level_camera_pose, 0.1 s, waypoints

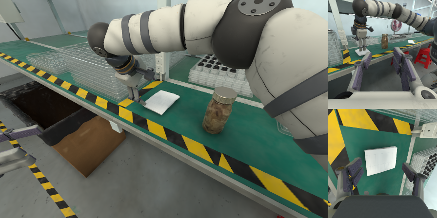R -65 255 412, 28 84 47, 44 -55 71, 100. L -279 210 137, 93 0 38, 38 0 -93, 56. Camera 346, 0 65 76, 100 0 0
R484564353528584547544445571100 L430553284593500538538500407056

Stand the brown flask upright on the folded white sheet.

R483562353529583548544444570100 L430552284593500538538500407056
